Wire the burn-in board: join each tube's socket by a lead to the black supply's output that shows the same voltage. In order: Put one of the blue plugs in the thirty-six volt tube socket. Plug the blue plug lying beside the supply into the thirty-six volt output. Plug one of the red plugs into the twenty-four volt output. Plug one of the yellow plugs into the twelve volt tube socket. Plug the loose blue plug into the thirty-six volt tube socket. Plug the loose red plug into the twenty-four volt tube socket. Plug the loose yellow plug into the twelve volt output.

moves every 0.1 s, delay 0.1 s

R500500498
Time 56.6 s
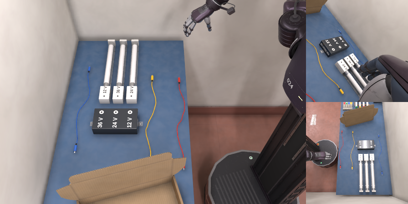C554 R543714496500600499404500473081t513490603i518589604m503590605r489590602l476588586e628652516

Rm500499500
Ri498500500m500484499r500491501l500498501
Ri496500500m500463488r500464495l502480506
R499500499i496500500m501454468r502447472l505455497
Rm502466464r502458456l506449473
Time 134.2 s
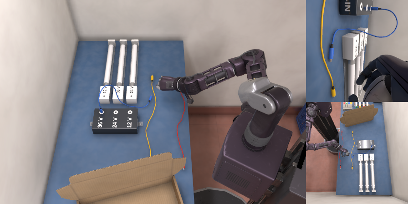C554 R514779484498566575400501497011t514523591i515555591m505536563r492534556l482533550e600727464

R536520548494521501500
R532522542495520501500
R525523532495517502500
R515521519497511501500e497503500
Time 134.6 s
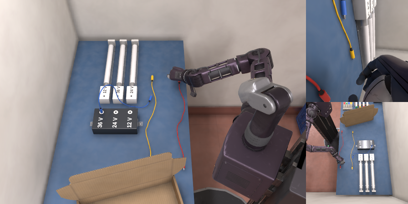C554 R527788501516572567403500523011t514523591i515555591m505536563r492534556l482533550e603726464

R507516508499506501500
R501509502500502500500
hold
R500500499
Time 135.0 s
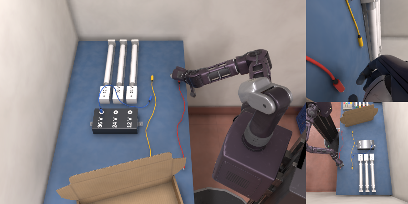C554 R529793503519573565404500528011t514523591i515555591m505536563r492534556l482533550e602727464

hold
hold
R500505499
R500512498
R499517498
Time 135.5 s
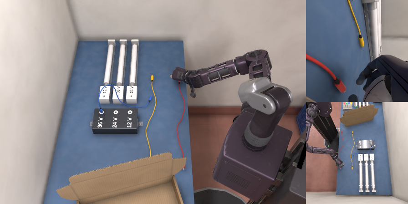C554 R529795503519573566404500528011t514523591i515555591m505536563r492534556l482533550e602728463

R499518498
R499514499
R500509499
R500504499
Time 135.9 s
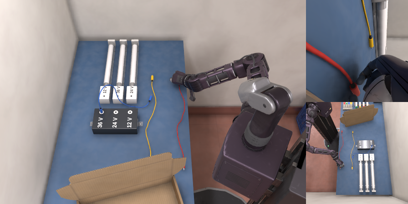C554 R529801503519573566404500528011t514523591i515555591m505536563r492534556l482533550e600732463

hold
hold
Rt500505500i500495500
hold
R500501500
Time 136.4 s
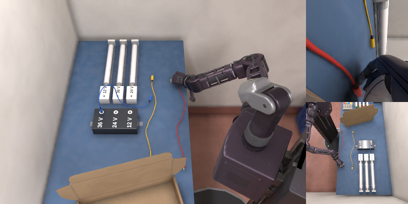C554 R529801503519573566404500528007t514525591i515554592m505536563r492534556l482533550e600732463

R500501500i501495500
Ri501495500
Rt501501500i501495500
Rt501500499i501497498
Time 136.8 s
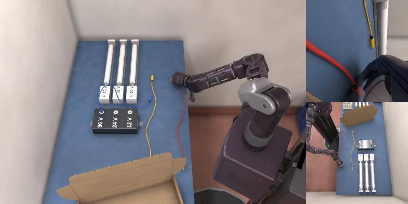C554 R529801503519573566404500528004t514528591i515551592m505536563r492534556l482533550e600732463

R501501499t501506496i501491495m500500498r500500498l500500498
R501498499t502513492i503486491m500500497
R501493499t502514492i503486491r500500497l501500498
R500487500t501513494i503486493m500500497l501500498
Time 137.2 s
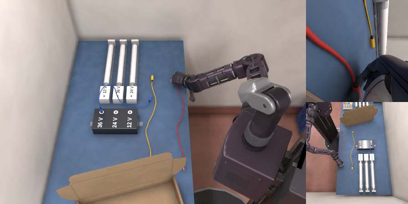C554 R529801503519573566404500528002t515529589i515549591m505537560r492534554l482533549e600731463

R499482499t500508497i502491496r500500498
R499480499t499506498i501493497m500500497r500500498l500500498
R500481499t500506497r500500498l500500498
R500487499i501493496m500500497r500500498
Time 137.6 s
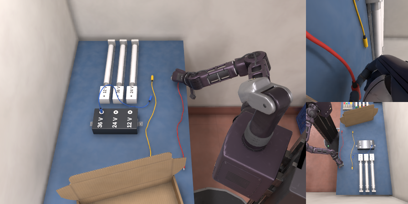C554 R529794503519573566404500528002t515529590i515549592m505537557r492534551l482533546e602728463

Rr500500498l500501498
hold
Rm500501498r500501498l500501498
hold
R497496498498501501500
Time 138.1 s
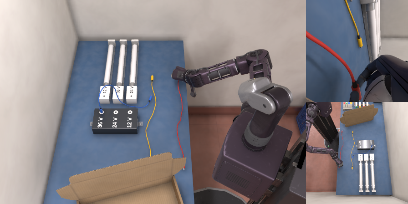C554 R529792503519573566404500528002t515529590i515549592m505537554r492534548l482534543e602727464

R493489495495501502500
R484479490489502504500m500500499r499501499l500501499
R473469483481503506500
R462464478475504508500
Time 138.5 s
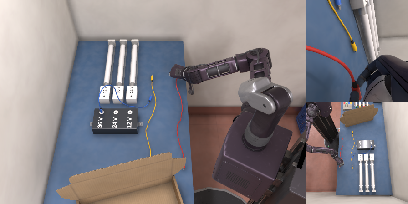C554 R524785499517582554405499531002t515529590i515549592m505538553r491535547l482535543e601725465

R455464473471504510500t500507497i502492495r500501499
R452468471471504511500t500506497
R450472469471504512500r500501500
R449475468471504512500t500506498
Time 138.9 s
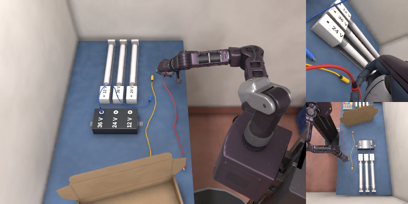C554 R505773488506598519407498536002t515529590i516549592m505538552r492536547l482535542e591724466

R449476468471505512500e465502501
R449477468471505513500t501507497i501491495e466504499
R450477468472504514500t501509496i501490494
R450482468472504514500t502511495i502488493
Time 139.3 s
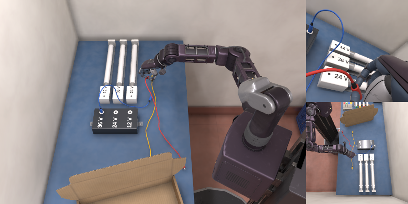C554 R484764474488597480409498542002t514529590i516549592m505538552r491536547l482535542e577726466

R452490469473504514500t502513493i503487491
R453504470472504515500t502514492i503486490
R458520473473504515500t502515492i503485490
R466531477476504514500
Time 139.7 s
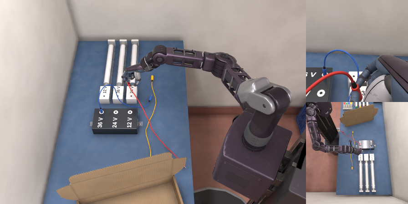C554 R465764462469579447412498548002t514529590i516549592m505538552r491536547l482535542e565735461

R477536482482504511500i503485489
R488532488489503508500
R495525492495501504500
R499514496t502513493i503486490
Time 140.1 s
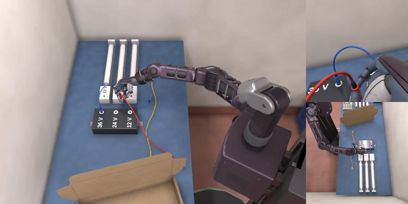C554 R458776457459564435414497551002t514529590i515549592m505538552r491536547l482535542e560745454

R500506497t501509496i502490494
Rt501506498i501493496
hold
hold
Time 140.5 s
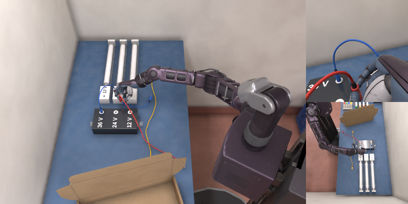C554 R458777456459564435414497551002t514528590i515549592m505538552r491536547l482535542e560746454

Rt501506497
R498500496499500500500
R493502487496500501500
R487505479493500501500
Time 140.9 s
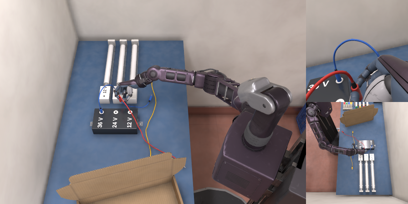C554 R457778455459563434414497551002t514528590i515549592m505538552r491536547l482535542e559747453

R485510474492500501500
R487512477493500501500
R493508486
R498502495
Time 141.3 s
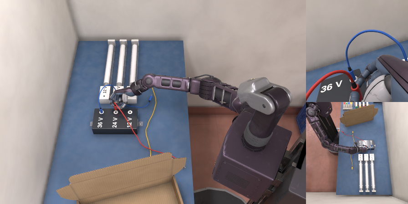C554 R452781447458556428414501551002t514528590i515549592m505538552r491536547l482535542e555751448

hold
hold
R501501498501500501500
R501503498501500502500
R501507498501500502500
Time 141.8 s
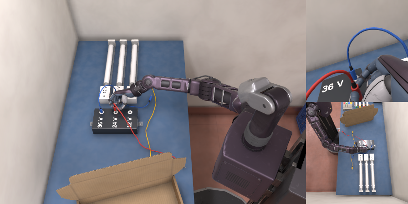C554 R452782447458556429414500551002t514528590i515549592m505538552r491536547l482535542e555751448

R501509499
hold
Rt500507497i502492495
R500502499t500509496i502491494
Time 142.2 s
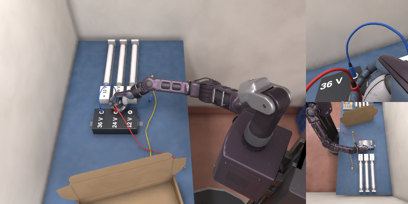C554 R452784447457556429414498551002t515528590i515548592m505538552r491536547l482535542e555752447

R500502498500500500500t500510495i502489493
Rt500512494i502488492
Rt501519489i502483487m500500501l500500501
R500502499t502523485i502480483
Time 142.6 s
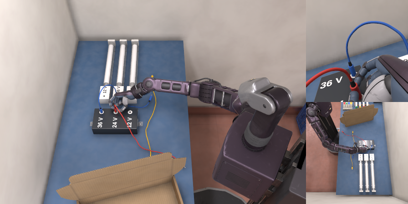C554 R452784446457555429414498551002t515528590i518548591m505538552r491536547l482535542e555753447

R501504499
R502506499t504525483i505478482
R502507499m500500499
R501507499
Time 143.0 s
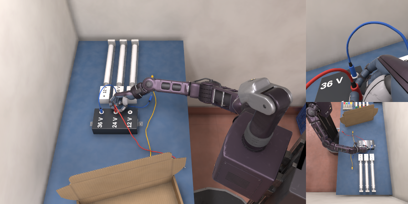C554 R452785446456555429414498551001t515529590i516548592m505538553r491536547l481535543e555753446

R501507499
hold
R502505499t502522485i506477480
hold
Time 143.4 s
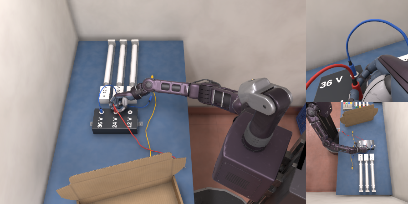C554 R452785446456555429414497551000t517530590i515549592m505538552r491536547l481535543e554753446

hold
R503506499
R504506498
R504507498
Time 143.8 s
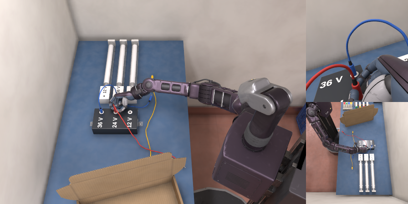C554 R452785446456555429414497551000t517530590i515549592m505538552r491536547l481535543e555753446

R504508498
hold
hold
Rt501521487
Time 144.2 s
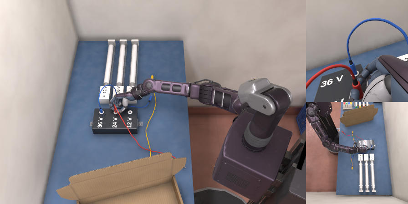C554 R452785446456555429414497551000t516531589i516549592m505538552r491536547l481535543e555754446

hold
hold
R501503499500500499500t500511494i503486491
R500500499500500500500t501500500i500499500
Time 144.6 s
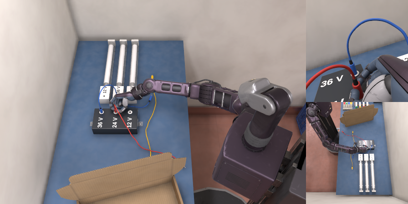C554 R452785446456555429414497551000t516531589i515549592m505538552r491536547l481535543e555754446

R500498499t500498500i500502500
R500497499t500496500i500504500e501496503
R499493499
R499489500
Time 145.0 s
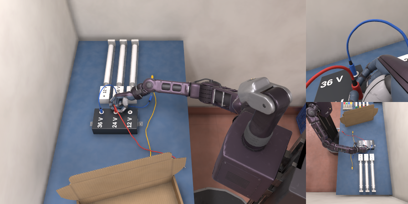C554 R452784446456555429414497551006t516527589i515552592m505538552r491536547l481535543e555753447

R499488501i500501500
R500490501
R500494500i500501500m500499502r500500501l500500501
Rt499499501m500499506r500498505l501498503
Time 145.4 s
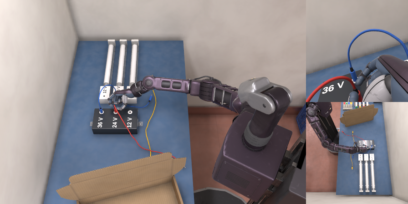C554 R452781447456555429414497551007t516526589i515553592m505537553r491536547l481535543e555751448

Rm500499507r500499503l500499503
Rt499499501r500498503l501498504
Rm500500504r500498503l500499503
Rt499504501i500495500m500500503r500499505l501499504
